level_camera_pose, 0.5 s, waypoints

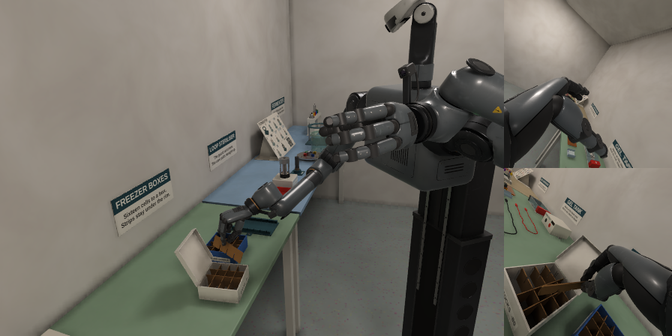R -136 618 1018, -38 92 -14, -88 -40 -27, 0, tips 17 40 122, 24 51 124, 6 45 64, -14 43 56. L 107 123 488, -98 17 6, 10 24 96, 96, tips 17 13 122, 29 -106 123, 6 -107 125, -18 -107 121. Camera 757, -2 33 94, 100 7 0
R466655504462592486412460473000t500500500i500500500m500500500r500500500 L527531372402517506510524596096t500500500i500500500m500500500r500500500

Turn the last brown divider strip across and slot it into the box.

R464657486487598489417483446000t503512496i499489495
